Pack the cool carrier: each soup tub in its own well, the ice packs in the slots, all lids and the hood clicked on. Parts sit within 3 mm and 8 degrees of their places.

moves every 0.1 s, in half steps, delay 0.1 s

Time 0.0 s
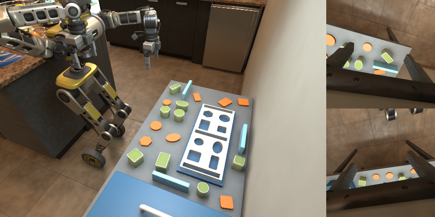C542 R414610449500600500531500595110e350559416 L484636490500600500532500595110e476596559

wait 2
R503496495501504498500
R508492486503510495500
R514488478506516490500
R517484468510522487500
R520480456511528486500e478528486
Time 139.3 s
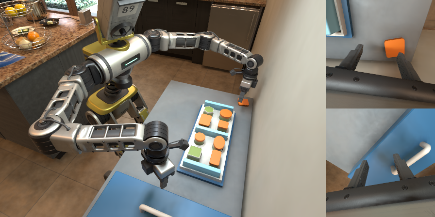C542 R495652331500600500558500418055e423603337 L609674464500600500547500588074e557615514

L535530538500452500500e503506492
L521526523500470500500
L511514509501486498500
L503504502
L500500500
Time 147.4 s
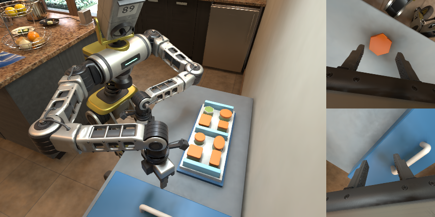C542 R495652331500600500558500418055e424603337 L478682399500600500515500599069e533625446

L498542499
L498526499
L500510500499500502460
L501500498500500500460
L501500498500500500460
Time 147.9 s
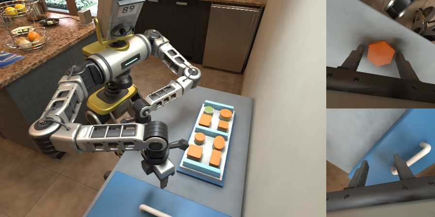C542 R495652331500600500558500418055e423603337 L478690399500600500514500599058e532630447

L500500500500500500490
L502500501500500500490
L500500500500500500490
L502496501
L507482504
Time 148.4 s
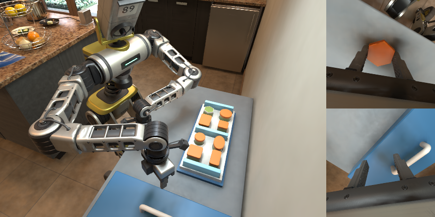C542 R495652331500600500558500418055e423603337 L478690399500600500514500599052e532630447

L520468510500498500500
L549460523500494500500
L580460538500492500500e561470554
L598464547500490500500e570470574
L602468549502490501500e564474582
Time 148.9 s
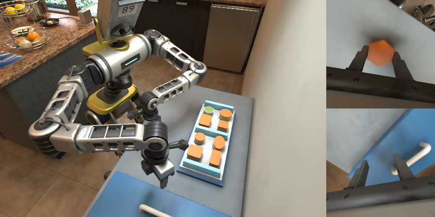C542 R495652331500600500558500418055e423603337 L488682404500600499510501599052e540625454

L603472550502490501500
L603472550501488498500
L602472551501488498500
L603472550500490500500
L603472550502490501500
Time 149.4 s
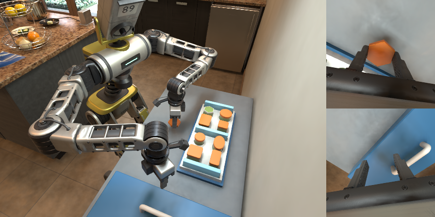C542 R495652331500600500558500418055e423603337 L515674417500600499500501600052e555619478

L603474550503490499500
L603476550501488498500e511478585
L603478550500488500500e505476579
L600482548500490500500
L590488544501490498500
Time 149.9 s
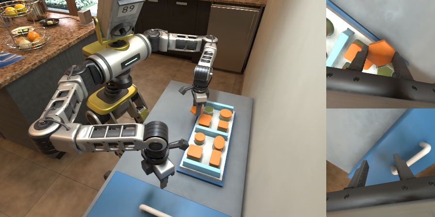C542 R495652331500600500558500418055e423603337 L543668431499600500490500600052e559614502

L567496532
L542504519500496500500
L518506509
L505502503
L500500500
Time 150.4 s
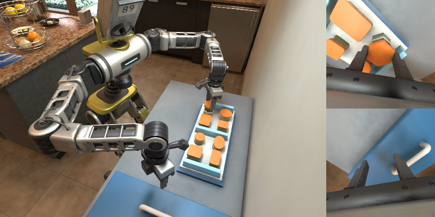C542 R495652331500600500558500418055e423603337 L558667439499600500485500599052e558613511

hold
L500504500
L500520500
L500536500
L498534499
L498524499
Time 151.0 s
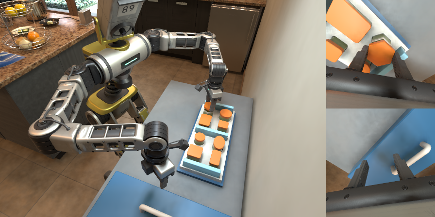C542 R495652331500600500558500418055e423603337 L558671439499600500485500599052e558615511

L499520502
L502518501501498498500
L500516500
L500518500500500500500
hold
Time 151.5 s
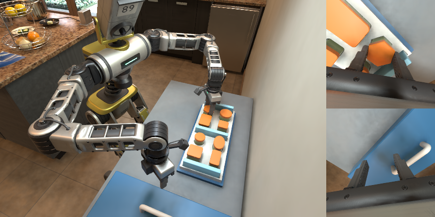C542 R495652331500600500558500418055e423603337 L558675439500600500484500599052e558617511

hold
R502500489500514500477 L500508500500500500510
R503498476500528500500 L500502500500500500508
R504496460500548500500 L500494500
R501496449500564500500 L500486500
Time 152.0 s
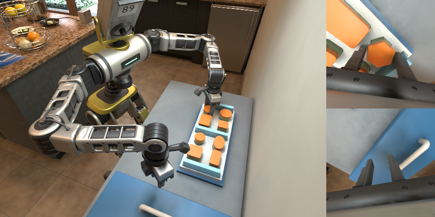C542 R495652329500600500549500413032e424603337 L558676439500600500484500599060e558617511

R501496442500572500500 L502476501
R502498440500574500500 L506462506
R502498443500572500500 L518444528e498470529
R501502449500566500500 L533432549
R501506461498548499500 L540428560
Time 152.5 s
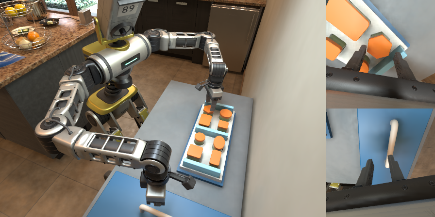C542 R496651314500600501488501401032e428603337 L559668441500600500484500599060e558613513

R501512475497530501500 L538434556
R500510488497514501500 L528452543
R500504496500504500500 L518470528
L509484512
hold
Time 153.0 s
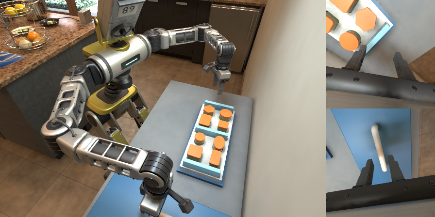C542 R496653308500600500462500407032e431604338 L568653454500600500484500599060e555608524

hold
hold
R499520502
R499544502
R499566502500502500500
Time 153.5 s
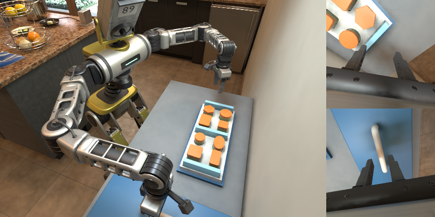C542 R496656308500600500463500407032e431604338 L568652454500600500484500599060e555608524

R500572500e498524499
R500564500e500518500
R500546500
R500526500
R500508500498500499468
